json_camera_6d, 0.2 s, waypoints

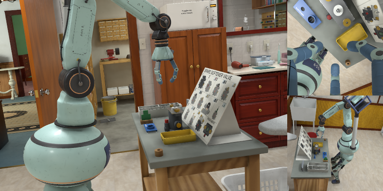R 92 -70 1322, 8 98 19, 47 13 -87, 50, tips 0 -33 147, 29 16 147, -28 17 146. Base. Camera 449, -9 -98 -19
{"arm": {"position": [0.092, -0.070, 1.322], "rotation": [0.876, -0.163, 0.453, 0.474, 0.130, -0.871], "gripper": 0.050, "thumb": [0.000, -0.033, 0.147], "index": [0.029, 0.016, 0.147], "middle": [-0.028, 0.017, 0.146]}, "base": [0.000, 0.000, 0.000]}

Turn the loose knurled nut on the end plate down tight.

{"done": true}
